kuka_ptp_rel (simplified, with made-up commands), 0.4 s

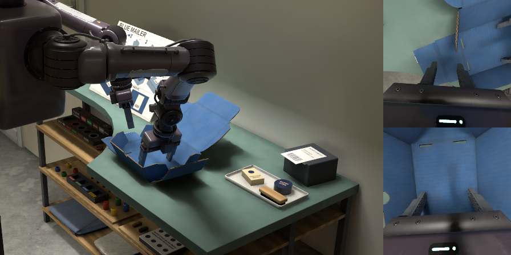R joints 88 25 -124 92 -34 3 74, 476 -23 17, 5 38 -92, 99 -14 0, 89. L joints 91 41 -112 98 -59 -4 116, 504 150 81, 14 -13 -98, -52 -86 4, 42. Torso joints 782. Base. Camera -607 -1423 901, 60 69 -40, 76 -65 3

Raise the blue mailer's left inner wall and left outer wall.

R: GRIP(89.5)
L: PTP_REL {A1 -5.16, A2 1.40, A3 1.19, A4 -10.51, A5 -2.28, A6 3.89, A7 9.91}
L: GRIP(49.6)
